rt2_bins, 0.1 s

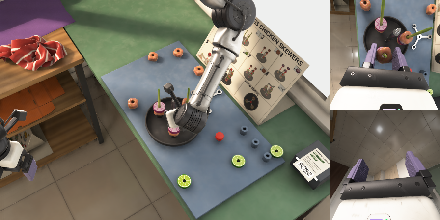R 598 20 396, 0 0 -100, 0 100 0, 94. L 242 383 169, -56 -32 -77, -50 87 0, 39. Base. Camera 917 436 1219, -54 -7 -84, -13 99 0

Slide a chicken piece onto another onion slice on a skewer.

0 128 128 128 128 128 128 0 128 128 116 128 128 128 166 128 128 128
